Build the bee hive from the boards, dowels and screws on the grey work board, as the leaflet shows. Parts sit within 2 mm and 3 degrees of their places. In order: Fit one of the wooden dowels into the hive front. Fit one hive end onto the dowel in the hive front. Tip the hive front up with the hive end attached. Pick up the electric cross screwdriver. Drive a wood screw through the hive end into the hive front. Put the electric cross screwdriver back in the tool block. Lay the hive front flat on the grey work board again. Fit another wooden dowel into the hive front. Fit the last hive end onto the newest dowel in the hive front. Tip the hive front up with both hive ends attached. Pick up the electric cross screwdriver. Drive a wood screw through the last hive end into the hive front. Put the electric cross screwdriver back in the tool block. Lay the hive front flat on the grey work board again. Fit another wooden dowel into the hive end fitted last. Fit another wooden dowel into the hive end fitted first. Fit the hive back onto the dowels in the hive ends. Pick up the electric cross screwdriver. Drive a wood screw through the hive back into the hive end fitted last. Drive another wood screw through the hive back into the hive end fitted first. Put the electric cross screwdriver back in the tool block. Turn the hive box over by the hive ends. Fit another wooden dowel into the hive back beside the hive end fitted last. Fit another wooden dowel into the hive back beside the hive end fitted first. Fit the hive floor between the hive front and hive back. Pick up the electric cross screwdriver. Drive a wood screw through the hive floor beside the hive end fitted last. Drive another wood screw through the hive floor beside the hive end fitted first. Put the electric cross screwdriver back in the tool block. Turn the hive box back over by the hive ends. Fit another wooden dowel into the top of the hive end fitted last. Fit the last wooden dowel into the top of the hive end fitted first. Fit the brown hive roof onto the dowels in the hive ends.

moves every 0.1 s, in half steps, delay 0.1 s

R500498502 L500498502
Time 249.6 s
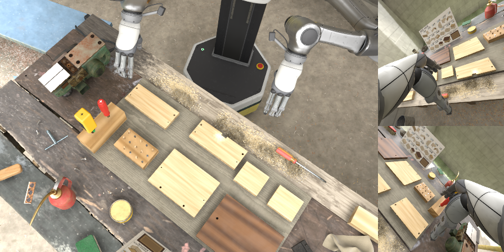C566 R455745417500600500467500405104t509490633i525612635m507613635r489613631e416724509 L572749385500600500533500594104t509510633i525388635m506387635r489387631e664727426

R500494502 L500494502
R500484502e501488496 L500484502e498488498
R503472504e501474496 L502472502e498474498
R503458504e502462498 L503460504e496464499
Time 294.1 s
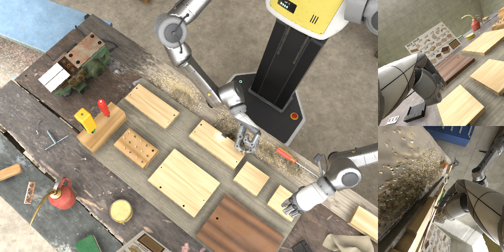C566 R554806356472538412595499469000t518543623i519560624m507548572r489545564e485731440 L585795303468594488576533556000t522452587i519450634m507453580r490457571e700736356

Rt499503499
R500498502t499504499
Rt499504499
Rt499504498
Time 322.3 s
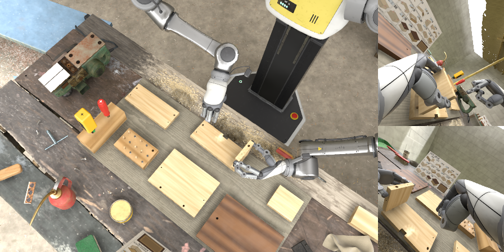C566 R524774375496594467463467413000t523548587i519551634m506548581r489543571e466719466 L553787348423492564564499577085t511498634i525397637m507399636r489398632e678744350

Lt502450492r499507500
Lt502450492
Lt502450492
Lt502450492r500508501
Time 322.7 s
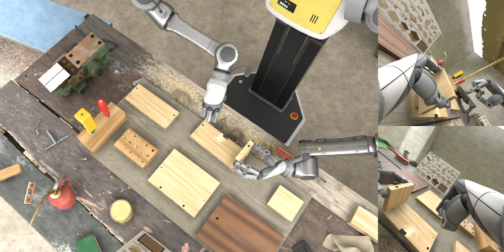C566 R524774375496594467463467413000t523548587i519551634m506548581r489543571e466719466 L553787348423492564564499577085t511498634i525396637m507399636r489398631e678744350

R511498492e504500485 L502506502t502450492
R533498474500500498500e514490452 Lt502450492
R558498452499500496500e529476413 Lt502450492
R580498437501500496500e547464385 Lt502450492r500507500
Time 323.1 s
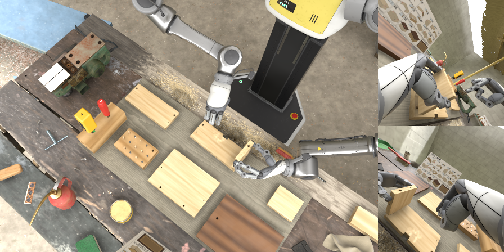C566 R529774371497594466462468413000t523548587i519551634m506548581r489543571e467719461 L553787348423492564564500577085t511498634i525396637m507399636r489398632e678744350

R594496433e564454371 Lt502450492
R593492439500500502500e575446377 Lt502450492e493498495
R581492453e571448398 Lt502450492r500508501
R556492468499500504500e557456428 Lt502450492
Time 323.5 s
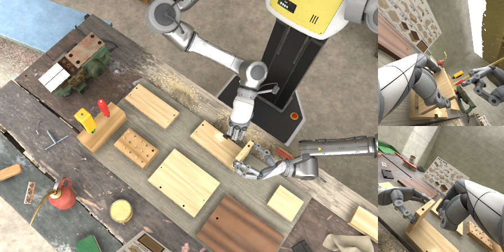C566 R550773356497594467462468413000t523548587i519551634m506548581r489543571e484707430 L553787348423491564564499577085t511498634i525397637m507399636r489398631e677744349

R530494486e533474461 Lt502450492
Lt502450492r500507500
R500498502 Lt502450492
Lt502450492
